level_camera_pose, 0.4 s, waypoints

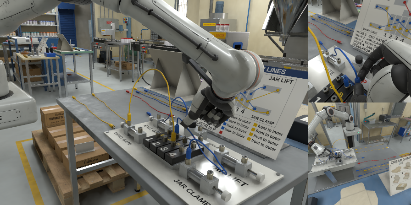R 109 281 702, -48 82 31, 54 0 84, 0, tips 25 52 154, 27 80 157, 9 65 87, -15 62 78, -32 60 71. Base. Camera 390, 1 29 96, 100 -2 0
R527570426452582531554500584000t500500500i500500500m500500500r500500500l500500500 B500500500

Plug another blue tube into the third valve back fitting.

R526575426450581531554502584000t502510495i501491495m500500501r500499501l501499501
